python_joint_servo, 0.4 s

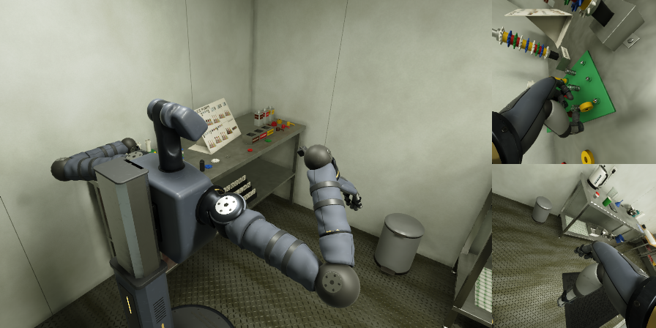R joints 113 98 -68 133 -95 108 -123, 330 -429 1085, 0 0 -100, 87 -50 0, 96, tips 15 -12 123, 21 106 124, 4 106 125, -13 107 122, -28 104 102. L joints 105 122 -108 115 57 -53 4, 320 640 860, -5 37 -93, -99 -14 0, 16, tips 17 -25 106, 17 -69 108, 6 -44 75, -10 -40 66, -21 -39 60. Torso joints 604. Base. Camera -431 -663 1613, 70 54 -46, 62 -78 2
right.servo_j([1.969, 1.716, -1.181, 2.327, -1.663, 1.882, -2.141])
right.gripper.move(0.096)
right.move_thumb(0.015, -0.012, 0.123)
right.move_index(0.021, 0.106, 0.124)
right.move_middle(0.004, 0.106, 0.125)
right.move_ring(-0.013, 0.107, 0.122)
right.move_little(-0.028, 0.104, 0.102)
left.servo_j([1.830, 2.125, -1.885, 2.001, 0.989, -0.917, 0.061])
left.gripper.move(0.016)
left.move_thumb(0.017, -0.025, 0.106)
left.move_index(0.017, -0.069, 0.108)
left.move_middle(0.006, -0.044, 0.075)
left.move_ring(-0.010, -0.040, 0.066)
left.move_little(-0.021, -0.039, 0.060)
torso.move(0.604)
base.move(0.000, 0.000, 0.000)

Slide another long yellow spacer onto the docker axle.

left.servo_j([1.812, 2.138, -1.899, 2.004, 0.982, -0.863, -0.003])
left.move_thumb(0.018, -0.025, 0.106)
left.move_ring(-0.010, -0.041, 0.066)
base.move(0.000, 0.000, -0.001)
